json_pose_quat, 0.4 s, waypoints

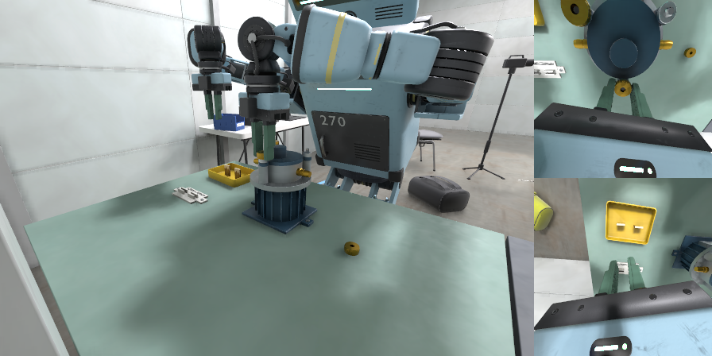R 429 -297 220, -1 0 -100, -30 95 0, 18. L 537 0 174, 0 0 -100, 22 98 0, 27. Base. Camera 915 335 311, -71 -61 -36, -65 76 -1
{"right": {"position": [0.429, -0.297, 0.220], "rotation": [0.003, 0.152, -0.988, 0.000], "gripper": 0.018}, "left": {"position": [0.537, 0.000, 0.174], "rotation": [0.001, -0.110, -0.994, 0.001], "gripper": 0.027}, "base": [0.000, 0.000, 0.000]}

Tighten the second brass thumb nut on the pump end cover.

{"right": {"position": [0.429, -0.298, 0.220]}, "left": {"position": [0.537, -0.001, 0.174], "rotation": [0.001, -0.116, -0.993, 0.002], "gripper": 0.041}}
